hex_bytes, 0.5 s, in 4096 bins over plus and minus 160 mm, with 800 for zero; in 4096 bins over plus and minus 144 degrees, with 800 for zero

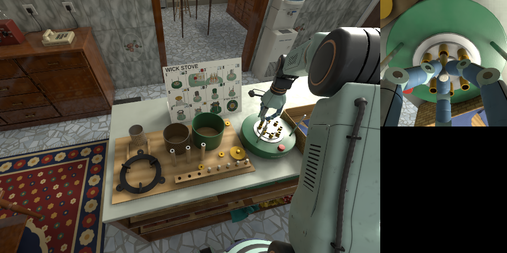R 340 562 528, 0 100 0, 74 0 68, 7, tips 0 -11 147, 9 6 147, -11 6 146. Base. Head -12 50. Camera 1534, 0 77 64, 100 0 0

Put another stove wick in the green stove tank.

80080488F800800800FFF800800800800800800800800800800800800800800
